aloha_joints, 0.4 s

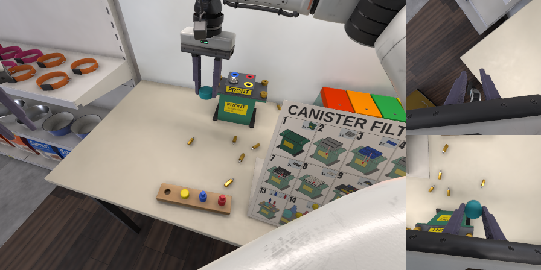R joints 108 32 -104 72 -74 90 -99, 559 -218 197, 0 1 -100, 69 73 1, 43. L joints 93 33 -77 61 85 -104 -131, 588 273 198, 0 0 -100, 36 -93 0, 34. Torso joints 393. Base. Head -23 49. Camera 142 -30 510, 61 -26 -75, -39 -92 0
[1.626, 0.571, -1.351, 1.064, 1.490, -1.811, -2.286, 0.27, 1.886, 0.560, -1.822, 1.254, -1.287, 1.574, -1.722, 0.34, 0.393, 0.000, 0.000, 0.000, -0.399, 0.849]

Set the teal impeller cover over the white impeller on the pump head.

[1.626, 0.570, -1.351, 1.063, 1.490, -1.811, -2.286, 0.27, 1.886, 0.569, -1.804, 0.960, -1.324, 1.681, -2.199, 0.27, 0.393, 0.000, 0.000, 0.000, -0.398, 0.849]
